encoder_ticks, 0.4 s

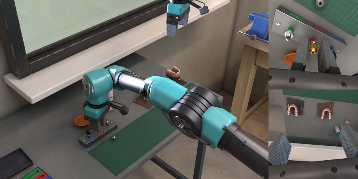R joints -7 32 75 -20 76 13, 677 -306 334, 0 0 -100, 0 100 0, 94. L joints -18 77 38 -23 70 29, 839 22 51, 5 2 -100, -5 100 2, 22. Camera 281 785 905, 38 -71 -60, -89 -46 -1
1965,2409,2906,1815,2916,2194,94,1845,2929,2480,1789,2844,2378,22

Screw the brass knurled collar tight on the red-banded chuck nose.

1965,2410,2906,1815,2916,2194,94,1846,2928,2481,1793,2842,2933,22
